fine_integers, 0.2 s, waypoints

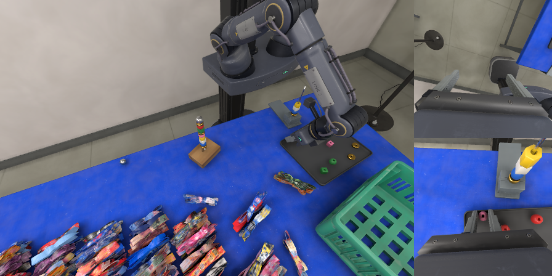R 477 -193 23, -50 0 -87, 1 100 0, 24. L 406 400 323, 0 0 -100, 0 -100 0, 110. Base. Camera 698 -641 607, -54 25 -80, 51 86 -8
47703,-19333,2283,-138,-26170,20,2364,40633,40002,32284,31402,0,-32,11000,0,0,0

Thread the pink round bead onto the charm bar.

47609,-19397,2281,35,-26151,38,1660,40631,40035,32271,31408,0,-16,11000,-10,-15,0
